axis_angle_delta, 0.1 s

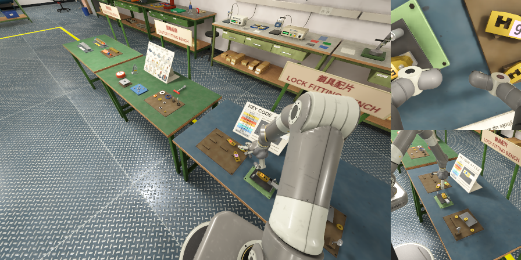R 571 101 71, -1 -1 -100, 65 76 -2, 33, tips 0 -29 158, 30 120 161, 0 27 161, -30 124 158. Base. Camera 6 196 902, 55 33 -77, 51 -86 0

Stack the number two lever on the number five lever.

position: 2.0 3.3 0.0; rotation: 0.01 -0.01 1.00 21.7; gripper: 3.2; thumb: 0.0 0.0 0.0; index: 0.0 0.5 -0.5; middle: 0.0 0.0 0.0; ring: 0.0 0.0 0.0
base: 0.0 0.0 0.0
